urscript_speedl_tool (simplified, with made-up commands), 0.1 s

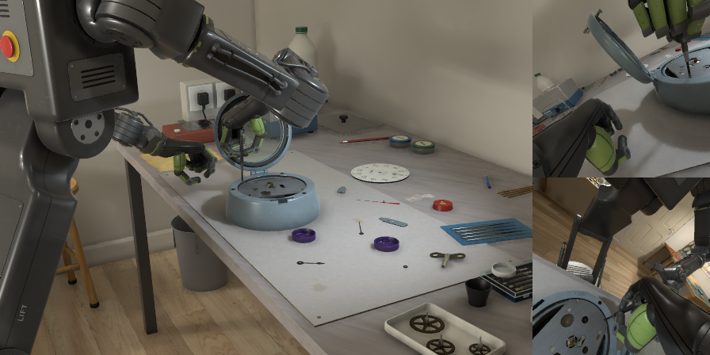R -75 434 1379, -8 100 -2, -96 -8 -28, 0, tips 18 35 106, 19 53 108, 6 45 63, -10 43 56, -22 42 51. L -172 528 1507, 37 93 -1, -79 31 -53, 3, tips 17 -34 107, 18 -60 107, 6 -43 74, -10 -40 66, -21 -39 59. Base. Camera 554, -1 33 94, 100 4 0

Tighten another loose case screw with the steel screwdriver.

right: speedl(in_tool([0.000, 0.000, 0.000, 0.00, 0.00, 0.00]), a=5)
right: rq_move(254)
right: set_thumb([0.000, 0.000, 0.000])
right: set_index([0.000, 0.000, 0.000])
right: set_middle([0.000, 0.000, 0.000])
right: set_ring([0.000, 0.000, 0.000])
right: set_little([0.000, 0.000, 0.000])
left: speedl(in_tool([0.000, 0.000, 0.000, 0.00, 0.00, 0.00]), a=5)
left: rq_move(247)
left: set_thumb([0.000, 0.000, 0.000])
left: set_index([0.000, 0.000, 0.000])
left: set_middle([0.000, 0.000, 0.000])
left: set_ring([0.000, 0.000, 0.000])
left: set_little([0.000, 0.000, 0.000])
set_base([0.000, 0.000, 0.00])
